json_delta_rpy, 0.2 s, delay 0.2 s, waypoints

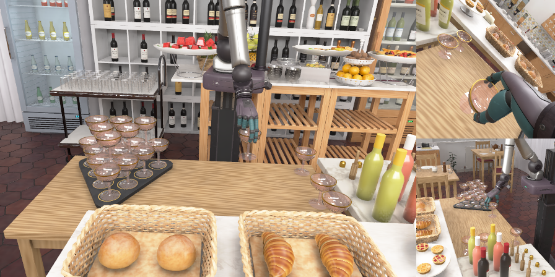R 436 137 203, 0 0 -100, 94 33 0, 76, tips 15 2 125, 23 96 126, 6 92 125, -10 42 56, -22 41 51. Base. Camera 1530 151 639, -91 -14 -39, -17 98 4

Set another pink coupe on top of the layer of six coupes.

{"arm": {"position": {"x": 8.1, "y": -113.6, "z": 44.5}, "rotation": {"roll": 0.2, "pitch": 0.0, "yaw": -14.6}, "grip": 0.64, "thumb": {"thumb_x": 0.4, "thumb_y": 15.8, "thumb_z": 0.9}, "index": {"index_x": -0.7, "index_y": -7.1, "index_z": 1.0}, "middle": {"middle_x": 0.1, "middle_y": -11.1, "middle_z": -1.0}, "ring": {"ring_x": 0.5, "ring_y": -1.1, "ring_z": 1.1}, "little": {"little_x": 0.8, "little_y": -1.1, "little_z": 1.3}}, "base": {"forward": 0.2, "left": 0.5, "turn_left": 0.0}}
